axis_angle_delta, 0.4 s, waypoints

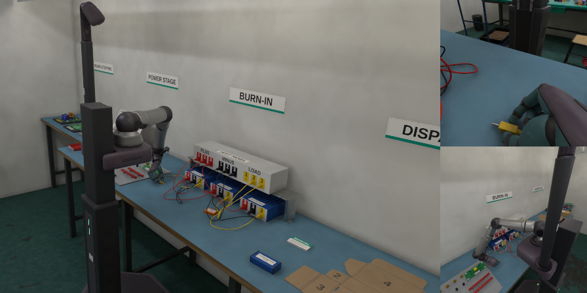R 381 203 15, 14 -55 -82, -97 -24 0, 4, tips 15 33 124, 16 61 125, 6 44 74, -10 40 66, -22 39 59. Base. Camera -727 -1516 887, 65 70 -29, 74 -67 5

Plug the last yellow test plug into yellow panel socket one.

position: 0.0 0.1 1.2; gripper: 0.0; thumb: 0.1 0.7 -0.2; index: 0.1 -0.8 -0.2; middle: 0.0 0.0 -0.1; ring: 0.0 0.0 -0.1; little: 0.0 0.0 0.0
base: 0.0 0.0 0.0
